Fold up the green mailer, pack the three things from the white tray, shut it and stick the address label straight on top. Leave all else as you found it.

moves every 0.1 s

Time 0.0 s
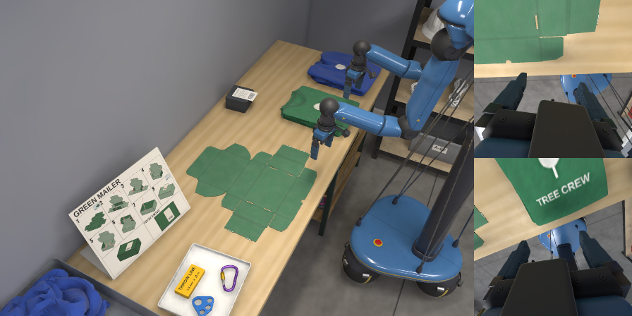C544 R637808680500600500566500575094e713772670 L592822594500600500566500575094e670780585

hold
B500502500
B500506502
B501512504
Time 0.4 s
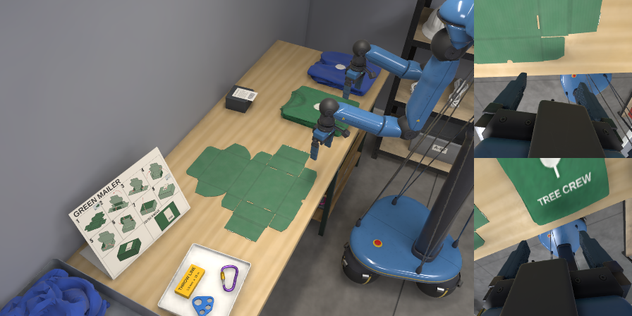C544 R636808678500600500566500575094e712772669 L591822593500600500566500575094e669780584

B502519505
B502525507
B502530509
B502535510
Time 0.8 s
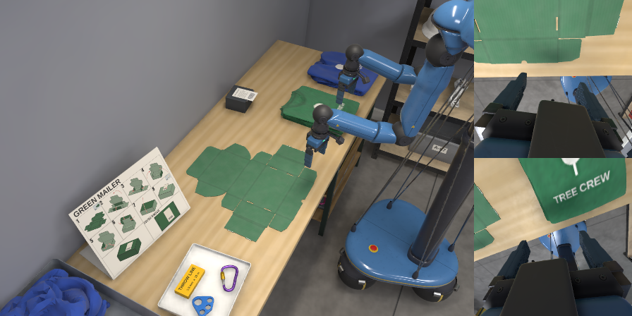C544 R626808668500600500564500577094e703772661 L583822581500600500564500577094e662780576

B503540511
B503544512
B503548514
B503552515
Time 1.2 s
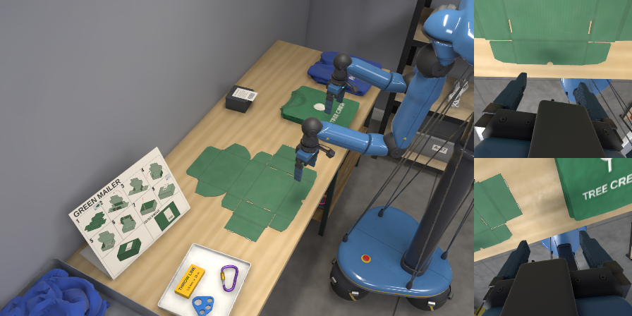C544 R609808649500600500561500579094e688772646 L570822561500600500561500579094e650780559

B503555515
B503556516
L500500499 B504558517
B504559517
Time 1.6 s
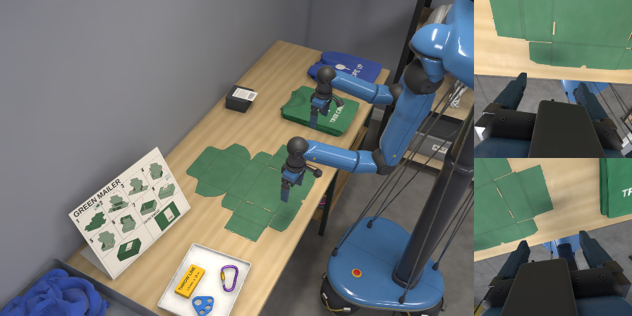C544 R589808624500600500557500582094e668772626 L554822534500600500557500582094e635780537

B504559516
B503558516
B503557516
B503555516
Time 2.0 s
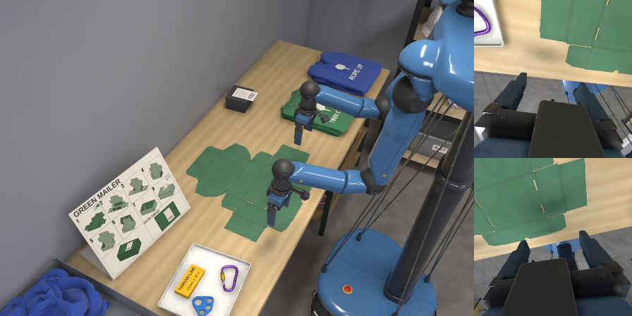C544 R571808599500600500553500585094e649772604 L540822507500600500553500585094e620780514

B504553515
B504550514
B503547513
B502542512
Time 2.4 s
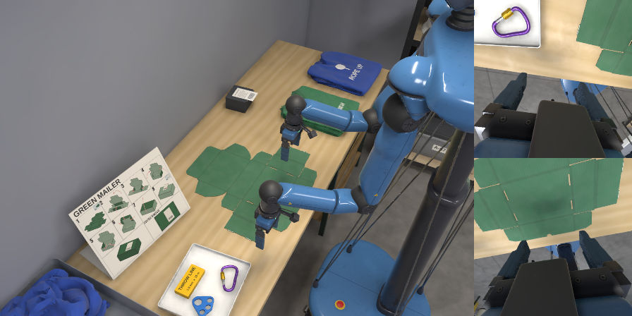C544 R556808576500600500549500587094e634772585 L530823483500600500549500587094e609780493

B502538511
B503533510
B502528508
B502522506
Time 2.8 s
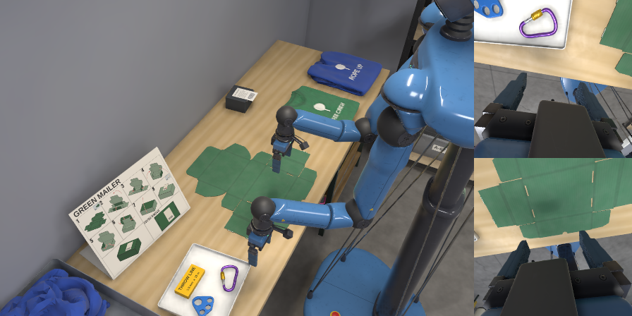C544 R547808561500600500547500588094e624772571 L523823468500600500547500588094e602780479

B501516505
B501509503
hold
R502499502
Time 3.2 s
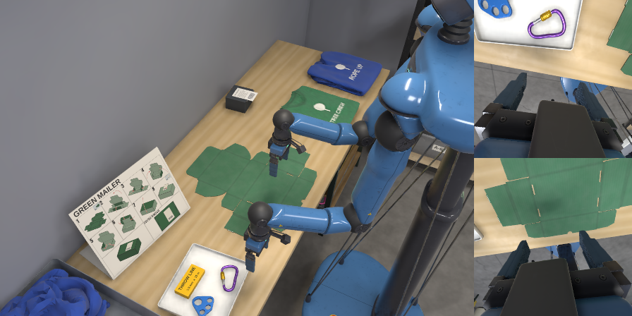C544 R545808558500600500546500589094e621772567 L522823464500600500546500589094e600780474

hold
hold
hold
hold
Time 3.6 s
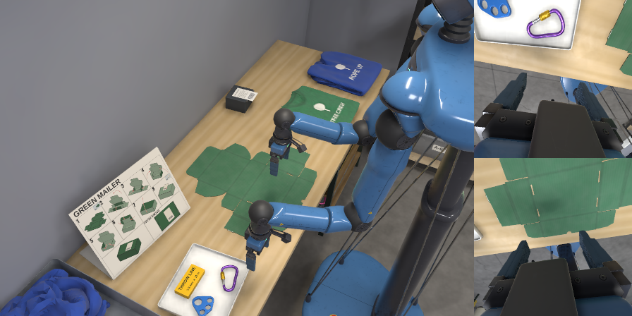C544 R545808558500600500546500589094e621772567 L522822464500600500546500589094e600780475

R500502499 L500502499
R501508500e500508500 L500508500e500508500
R501516501e500517500 L501516501e500517500
R500522501e500521500 L501522501e500521500
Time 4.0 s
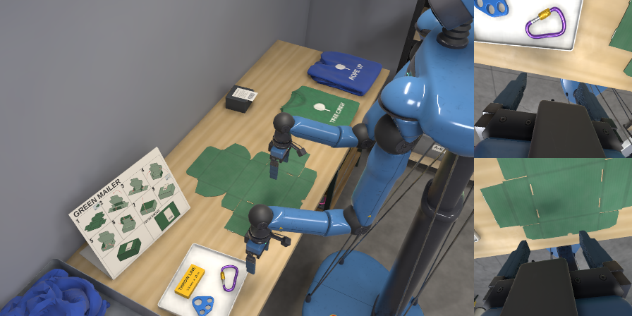C544 R545814558500600500546500589094e621776567 L522828464500600500546500589094e600784475

R499524500e501521500 L500524500e501521500
R500524500e501521500 L499524500e500520500
R500520500e500520500 L500520500e500520500
R500518500e500520500 L500518500e500520500
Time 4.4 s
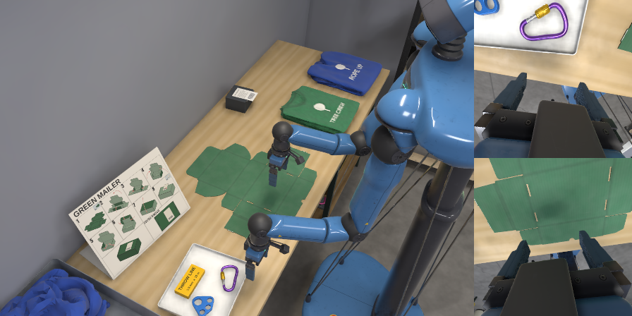C544 R545824558500600500546500589094e622785567 L522838464500600500546500589094e600793475

R501516500e499520500 L501516500e499520500
R501509500e499515500 L500509500e499516500
L500502500
hold
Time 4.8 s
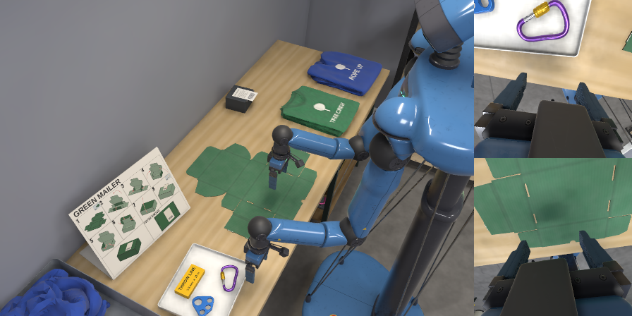C544 R545827558500600500546500589094e621792567 L522841464500600500546500589094e600799475

hold
hold
R500502503500500500460 L499501503500500500460
R498506516499500502460 L494503520500500500460
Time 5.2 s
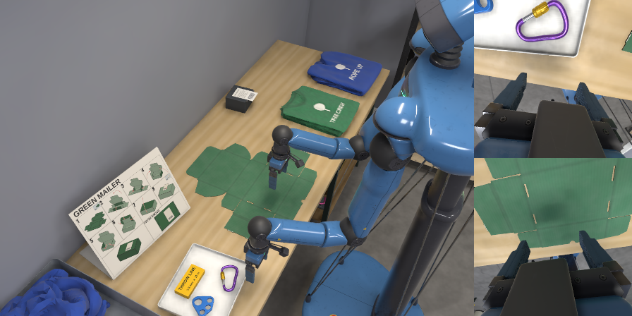C544 R545828559500600500546500589094e621791567 L522842466500600500546500589093e600799475

R497511531499500504460 L488504539501500500460
R496515545499500501500 L484506553502501499460
R495518553499501498460 L481507562502501499471
R494519555499501499465 L480508566
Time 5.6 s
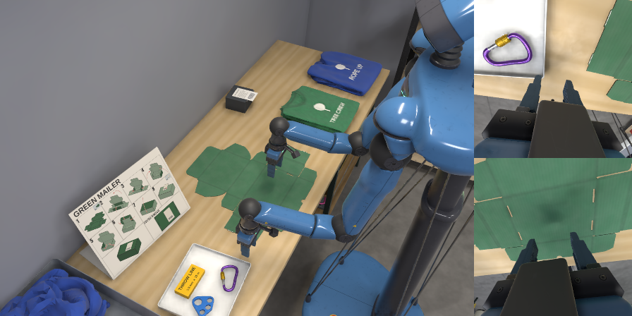C544 R543835580499600498547503588056e622792574 L514845490501600502547498588042e593798477

R495520555499500500500 L479508566502500499500
R495519556499500501500 L480508566
R495518556499501502500 L480507566503500500500
R495519556499501501500 L480507566503501500500
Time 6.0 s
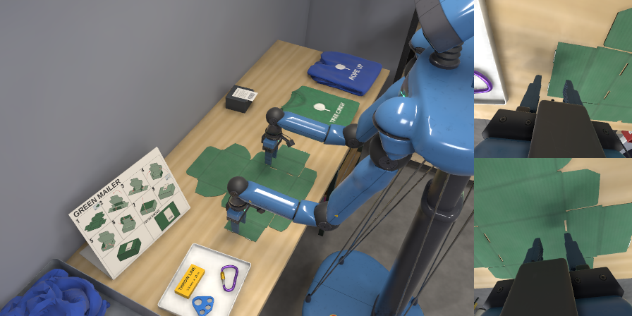C544 R541843604498600495547505588042e619790583 L505848519502600504547495588042e580794486

R494519555499500501500 L480507565502501499500
R495519552499500501500 L480508563502500499500
R495519545499501501500 L481509558502500500500
R496519533 L486512545502500500500
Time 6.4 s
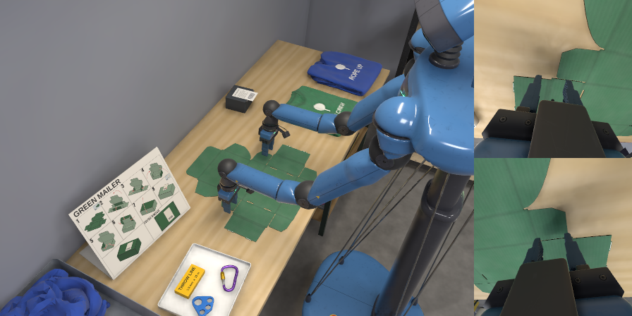C544 R538852626497600492548508587042e612783594 L497853546504600506548493588042e565784501

R498517521 L491514529
R499510510 L496509514
hold
hold
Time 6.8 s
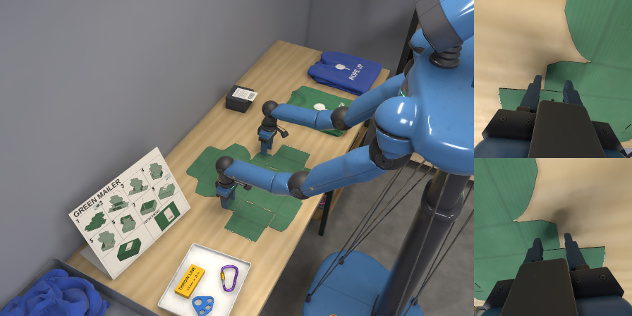C544 R538856630497600493548508587042e609780598 L496856551504600507547492588042e560778507

hold
hold
hold
L499500500
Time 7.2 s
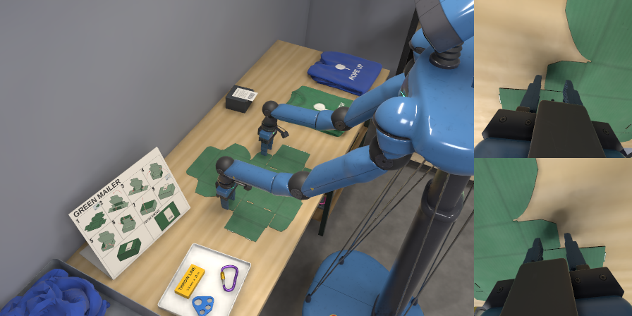C544 R538856630497600493548508587042e609780598 L496856551504600507547492588042e560779506

L499500500
hold
L500500500
hold
hold
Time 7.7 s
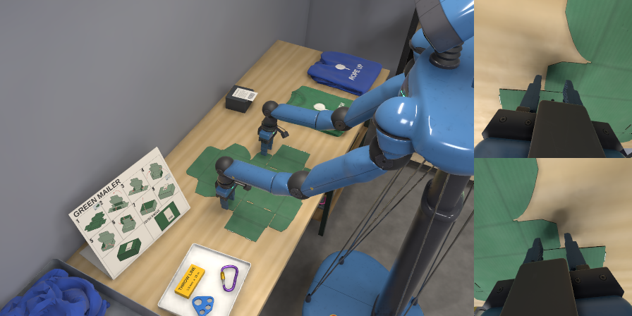C544 R538856630497600493548508587042e609780597 L495856551504600507547492588042e559778507

R500508497500499501500 L502507501
R500514495 L504514502
R499512495 L504512503
R498505496 L503506503
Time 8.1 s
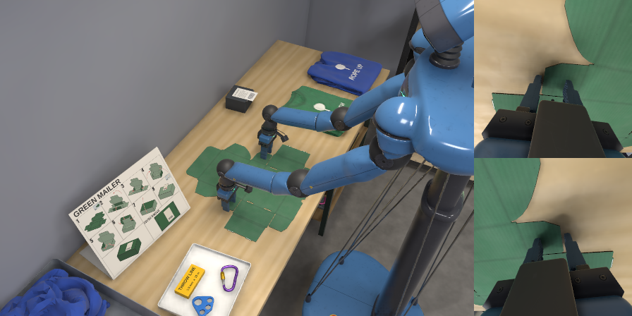C544 R538861628496600493547508588043e609780597 L497860552504600507547492588043e559777508

R498502496 L502502504
R498501495 L503501505501501500500
R498498496 L503498504
R499494498 L502494503
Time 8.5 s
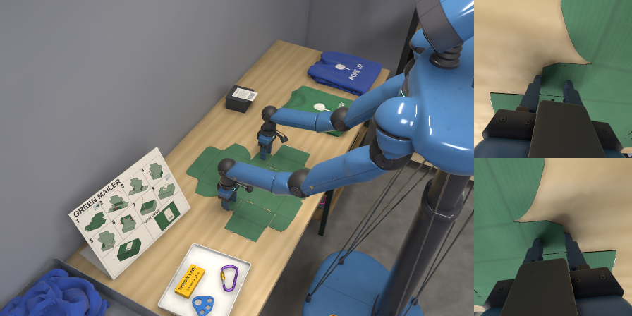C544 R537860627496600494547507588043e608780596 L497860553503600507548493587043e559778508

R499488497 L502488504
R498484495 L503484505
R496482492 L505482507
R495481489 L507481510
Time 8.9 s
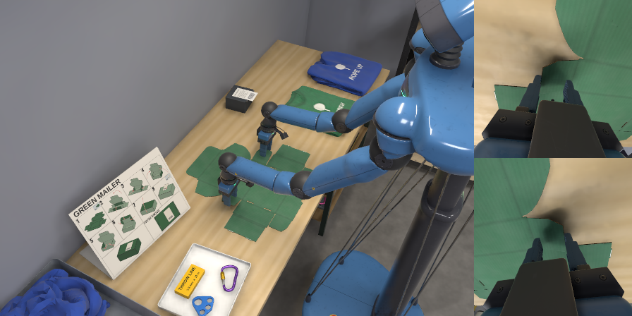C544 R536853626496600494547507588043e610781595 L498853555503600506548493588043e561779507

R493482486 L508482513
R491484484 L509484516
R489487480 L511487520
R488490477497500501500 L512490522502500498500
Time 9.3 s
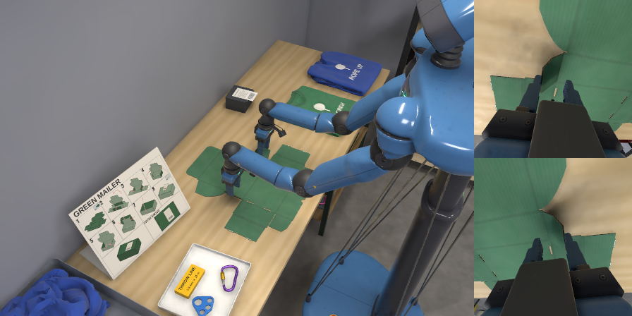C544 R534846620496600495547506588043e609782593 L501846560503600506548493588043e563779510

R487493476493500504500 L514493524507500496500
R486497475488500506500 L514497525512500493500
R486502475484499508500 L514502525515501491500
R487508476484500508500 L514508524515501491500
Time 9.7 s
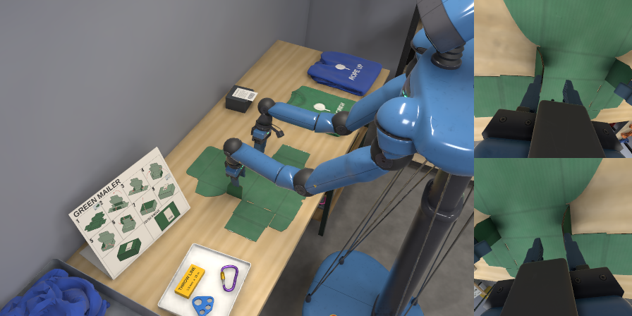C544 R527842608487597477545526585042e608781592 L507842572512597523547474584042e563779511

R488514479489500506500 L512514522511500493500
R490520481494500503500 L511521519
R491524484499500500500 L509525516500500499500
R491521487502500499500 L507521515498500502500
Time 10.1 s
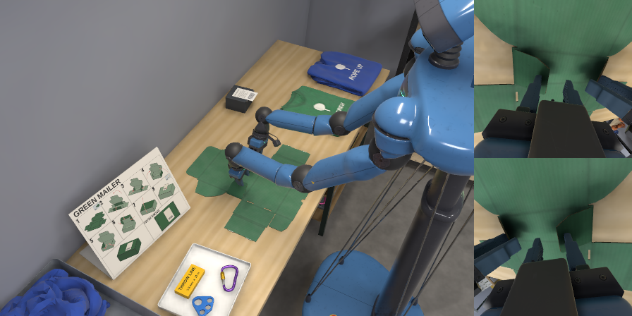C544 R523850601485595472545532583042e607781591 L511851580516595528545468583042e563778513

R495520490503500499500 L506520509498500502500
R498518493 L505517505499500501500
R499511496501500500500 L502511502499500501500
R500502500501500500500 L500502501499500501500
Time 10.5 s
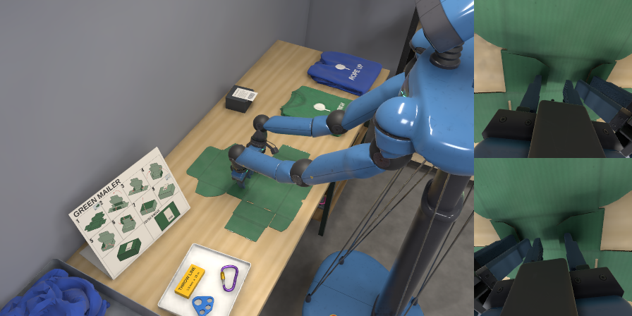C544 R522856598486596474545529584042e603778590 L513856582514596525546471584042e562774517

R502491504503500498500 L497491497497500502500
R505480509506500496500 L495480492494500503500
R509474517508500496500 L491474483492500504500
R514476526508500496500 L487476473492500504500
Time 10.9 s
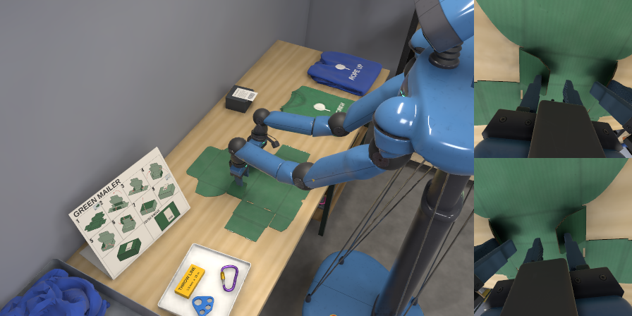C544 R524849602490598482546521586042e605780589 L511849578510598518547480586042e564777516

R519486534508500496500 L482486465492500504500
R523497535508500496500 L482496461492500504500
R530504517505500497500 L502503465495500503500
R538507495502500498500 L524507471
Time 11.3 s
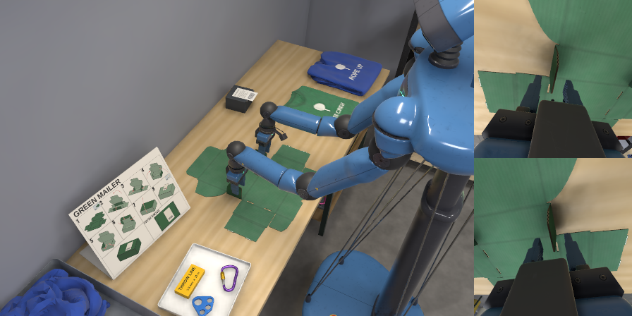C544 R536847614495600492547509588042e612784590 L508847561504600508548491587042e567782509

R549508485 L540509468499500500500
R557509484 L546509461
R562511486 L546511456
R561512489 L543512455
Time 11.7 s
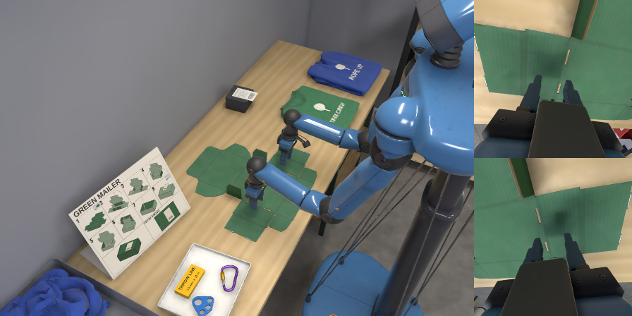C544 R562851608495600493547508588042e634796582 L527851544504600508548492587042e586795494

R558512490 L540512456
R553511492 L536511460
R543509493 L530509467
R532506495 L522506476
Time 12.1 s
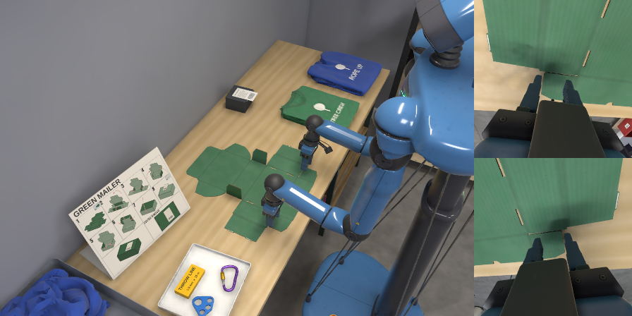C544 R581855605495600493547509588042e655799573 L540855529504600508548491587042e604799479

R517504497 L512504487
R505502499
hold
hold
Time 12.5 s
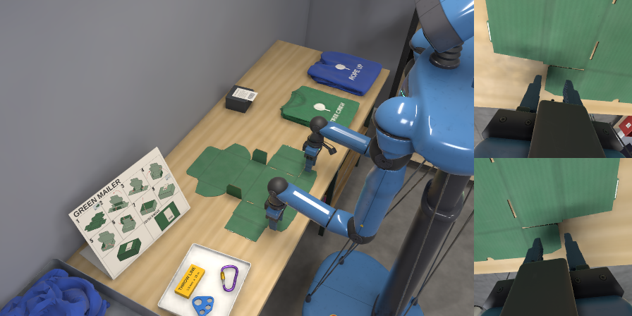C544 R585856604496600493547508588042e659800571 L543856525504600507548491587042e608800477

hold
hold
R501499500 L501499499
L501499499
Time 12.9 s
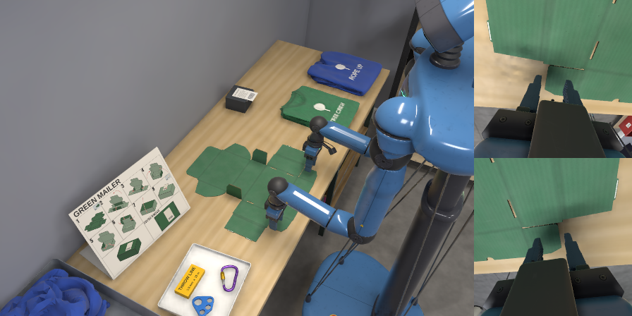C544 R586856604496600493547508588042e659800571 L543856525504600507548492587042e607800477

hold
hold
R499508498 L501509503
R499516497 L502516505499499501500
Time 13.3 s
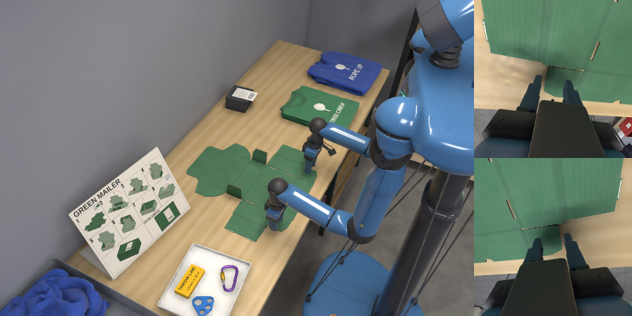C544 R585858603496600493547508588042e659800571 L544858526504600507547492588042e608800477

R498513497500501499500 L502513505
R498506497 L501506504
R498502496 L502502504
R498501495 L502501505
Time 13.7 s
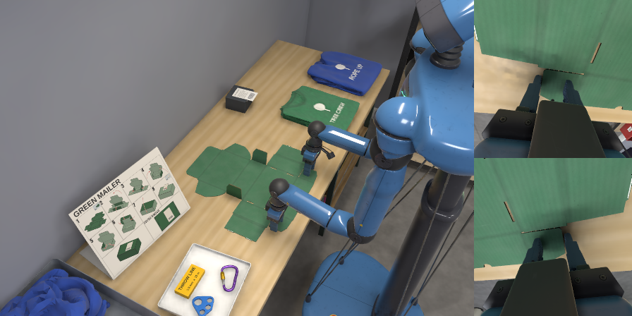C544 R585861602497600493548507587043e658799572 L544861528503600506547494588043e607799477

R498498496 L502498504
R499494498 L501494503
R498488497 L502488504
R498484495 L503484505
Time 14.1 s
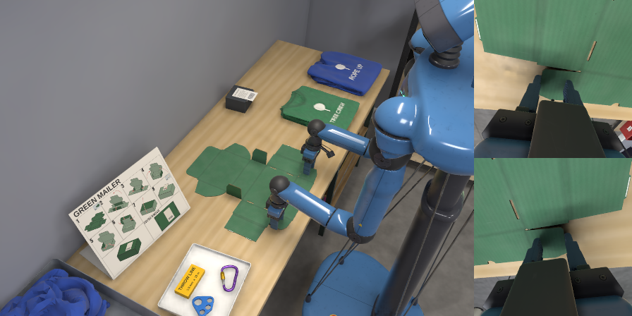C544 R584857602497600494548507587043e658800572 L545857528503600505547494588043e607800477

R497482492 L504482507
R495482489 L506481510
R493482486 L507482514
R491484484 L509484516
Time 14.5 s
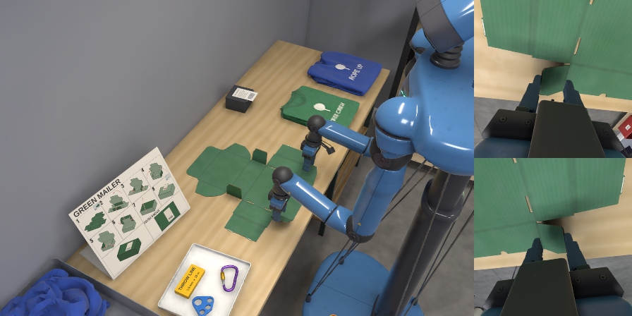C544 R582848598497600494548506587044e658799572 L547849532502600505547495588044e606799478

R490487481 L510487520
R488490478497499502500 L512489522503501498500
R487493475493499504500 L513493525508501496500
R486496474488500506500 L514497526512500493500
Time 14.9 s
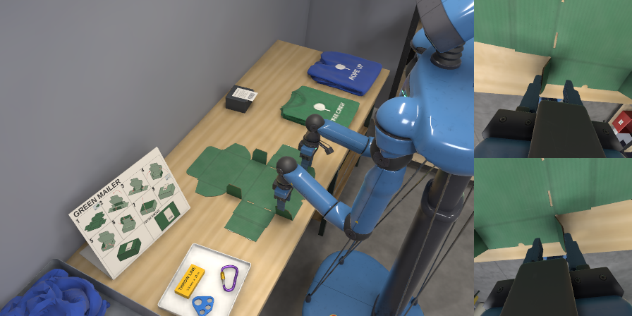C544 R577842589494599489547512587043e656799572 L552842541505599511547488587043e605799480

R486502475484500508500 L514502525515500491500
R487507476483500508500 L513507524516500491500
R488514478488500506500 L512514521512500494500
R489520481 L510520519505500497500
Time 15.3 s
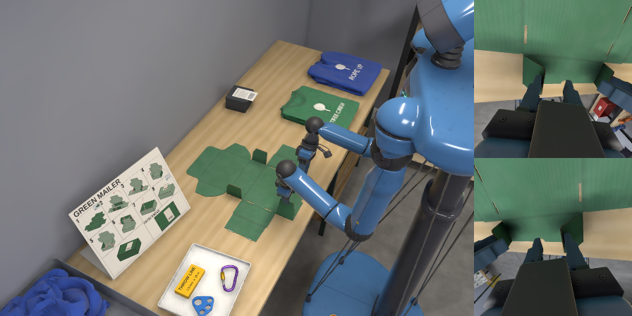C544 R572845578485595472546532583042e656799572 L557845551515595528545468584042e605799479

R490523484499500501500 L509524517501501499500
R492521486502500500500 L507521515499500501500
R495520490502500499500 L506520510498500502500
R497518494502500499500 L504518505498500502500
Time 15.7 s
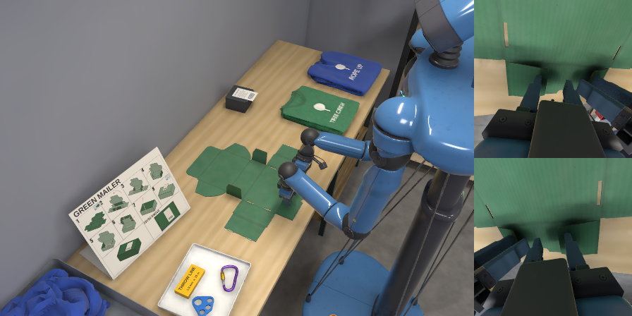C544 R569855573486595474546530584042e655800572 L560855557514596526546471584042e605799481

R499512497 L502512502
R500503499 L500503500499500500500
R503490503503500498500 L497490496497500501500
R505479509506500496500 L495480491494500503500
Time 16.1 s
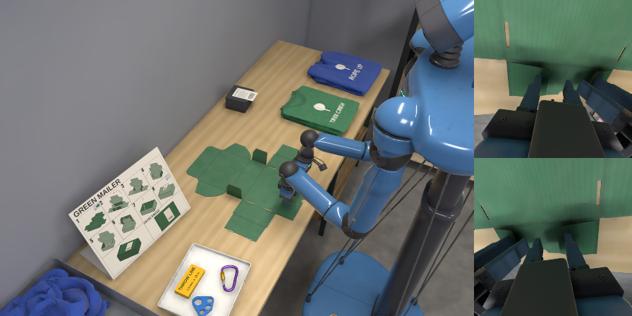C544 R569853574488597478546525585042e655799572 L560853556512597522546475585042e604799481

R509475518508500496500 L491475483492500504500
R514476526508500496500 L486476474492500505500
R519486534508500496500 L481485466492500505500
R521494537508498496540 L480493464493502504540
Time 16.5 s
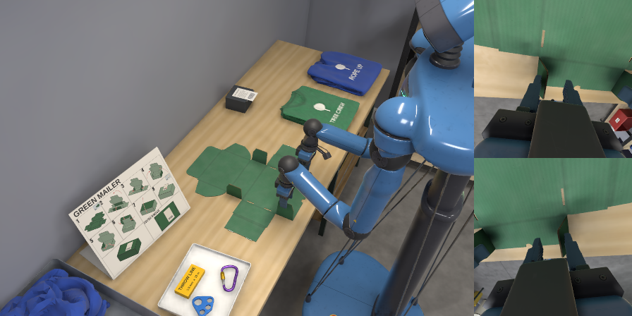C544 R575846584493599488547514587042e656799572 L554845545505599512547487587042e605799481

R515488523507490498540 L485485480497509503540
R507478507507481500540 L491474501502518503540
R503482501508473501540 L490477516505527504540
R502491500508468502538 L487487523507533505529
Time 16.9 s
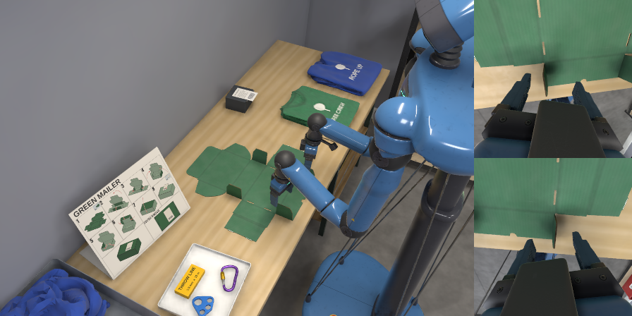C544 R579838590495600499516502599078e657800572 L548837545503599514573489567082e602799482

R501496500509466502500 L486493526508536505500
R501497501509465502500 L486497527508536504500
R501496501509465503500 L485503529508536505500
R501497500509465503500 L484508532508536505500
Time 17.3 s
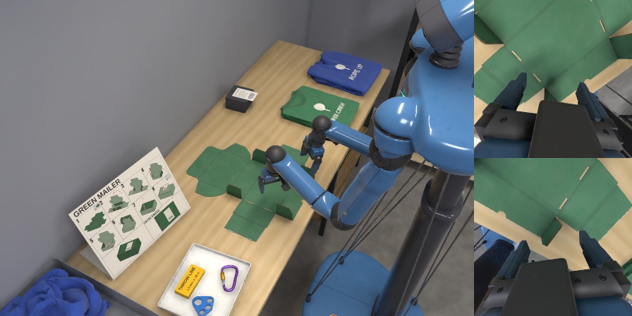C544 R580837591490599508470489595094e662799571 L542836556506597522597489523094e595797489

R502499499508465502500 L485513534508536505500
R502501499508466502500 L486517534509535505500
R501510499508469503500 L489525530508531504500
R500520499507473503500 L492532525506526504500
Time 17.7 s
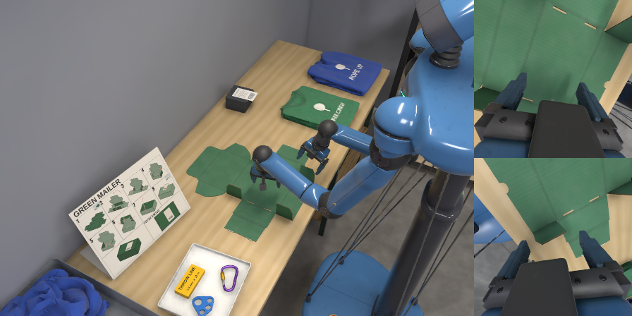C544 R580840590479597513425476562094e669799570 L535846572514595529594497466094e586794498

R499527499505479502500 L497534516504518503500
R498527499504486501500 L501530508503510502500
R499517500502493501500 L502518503502504501500
hold
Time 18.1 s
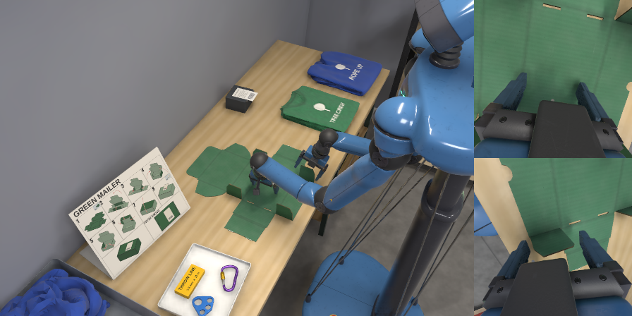C544 R580849590476596513415472546094e673798569 L535857575516594531588500453094e583792502

hold
L501500499500500500500
hold
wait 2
L499500500
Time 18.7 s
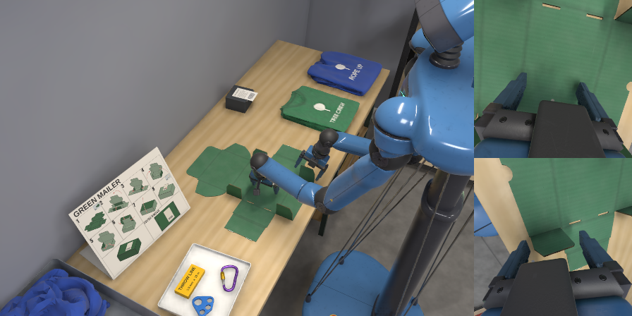C544 R580849590475596513416472546094e673798569 L535857575516594531588500453094e583792501

R499500500
hold
hold
hold
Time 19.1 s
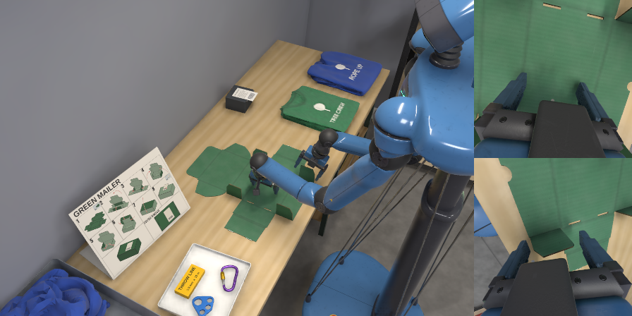C544 R579849590475596513416472546094e673798569 L535857575516594531588500453094e583792502

R500499501 L500507500
R500499502500500499500 L500513501499500500500
R497499502 L500513501
R495498503 L500513500
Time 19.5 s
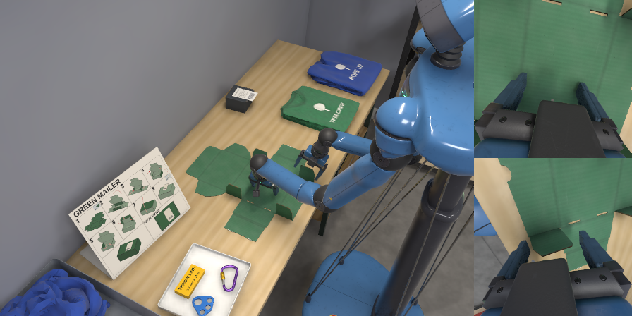C544 R579848591476596513415473546094e671799569 L535859575516594530588500453094e582791503

R490491506
R485484508
R482482510 L501514500
R479482512
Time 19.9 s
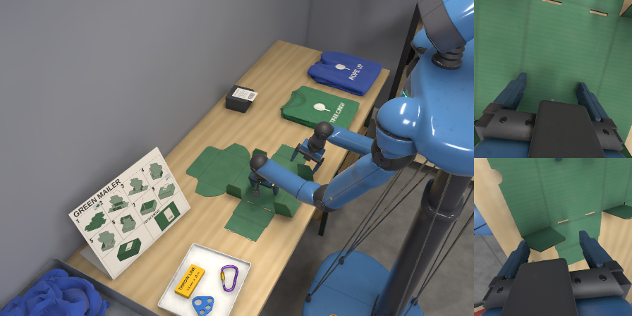C544 R574841593477596513415473546094e665799570 L535859575516594530588500453094e581791503

R475485514
R471489516 L501514500500501500500
R469494517
R474500514
